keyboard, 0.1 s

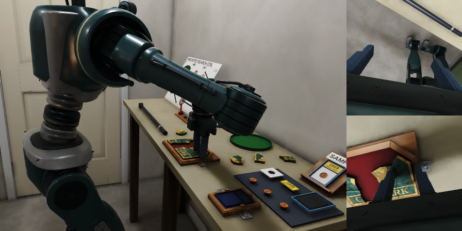R 105 360 810, 0 100 0, 34 0 -94, 39. L -197 115 1213, 1 100 1, 57 1 -82, 110. Base. Camera 392, 1 29 96, 100 -5 0

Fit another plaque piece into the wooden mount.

R> z8
